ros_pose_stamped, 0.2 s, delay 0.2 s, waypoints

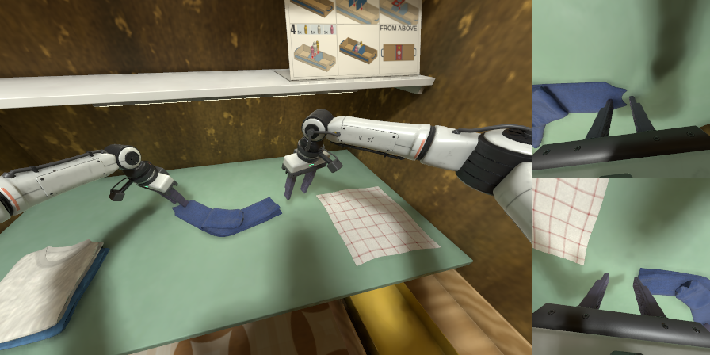R 581 -184 191, 17 5 -98, -31 95 0, 57. L 661 236 129, 27 -20 -94, 51 86 -3, 38. Base. Camera 154 -13 612, 77 -12 -62, -15 -99 0
right_pose: {position: {x: 0.5811, y: -0.1836, z: 0.1909}, orientation: {x: -0.157, y: 0.984, z: 0.013, w: 0.086}}
right_gripper: {position: 0.0565}
left_pose: {position: {x: 0.6612, y: 0.2358, z: 0.1286}, orientation: {x: 0.258, y: 0.951, z: -0.062, w: 0.161}}
left_gripper: {position: 0.0379}
base: {forward: 0.0000, left: 0.0000, turn_left: 0.000}

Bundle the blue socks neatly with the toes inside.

right_pose: {position: {x: 0.5815, y: -0.1835, z: 0.1904}, orientation: {x: -0.157, y: 0.984, z: 0.015, w: 0.081}}
left_pose: {position: {x: 0.6567, y: 0.2299, z: 0.1259}, orientation: {x: 0.258, y: 0.951, z: -0.061, w: 0.160}}
left_gripper: {position: 0.0000}
base: {forward: -0.0005, left: 0.0000, turn_left: 0.000}
